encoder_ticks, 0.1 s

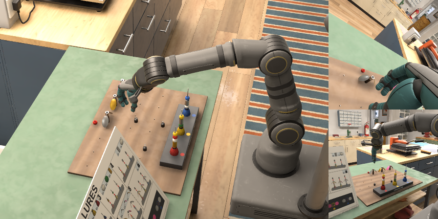R joints -12 9 4 95 -34 56 64, 523 61 149, -1 0 -100, 84 -55 -1, 23, tips 12 21 105, 20 57 106, 5 57 106. Torso joints 448. Base. Camera 171 1218 1232, 15 -72 -67, -97 -23 3
1907,2153,2097,3128,1657,2683,2778,23,12,21,105,20,57,106,5,57,106,448,0,0,2048

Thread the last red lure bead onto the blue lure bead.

1909,2336,2067,2969,1623,2693,2861,24,12,20,105,20,57,106,5,57,106,448,0,0,2048
